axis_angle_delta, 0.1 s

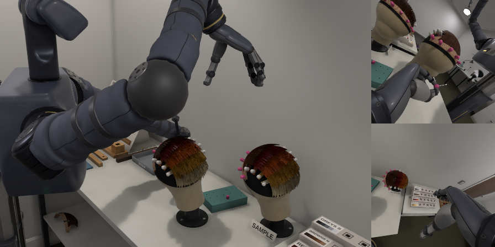R 488 -149 618, 0 0 -100, 100 0 0, 96, tips 15 -12 123, 21 106 124, 4 106 125, -13 107 122, -28 104 102. L 409 336 171, -82 -52 -25, -52 85 -9, 0, tips 15 -35 124, 16 -57 125, 6 -45 63, -10 -43 55, -22 -42 51. Base. Camera 189 -1001 849, 20 91 -36, 98 -21 3

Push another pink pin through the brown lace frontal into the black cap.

right position: -0.1 0.1 0.0
left position: -1.7 -0.1 0.4; rotation: -0.02 0.96 0.27 9.4; gripper: 0.0; thumb: 0.1 -1.4 -0.5; index: 0.2 1.3 -0.5; middle: 0.0 0.0 0.0; ring: 0.0 0.0 0.0; little: 0.0 0.0 0.0
base: 0.0 0.0 0.0
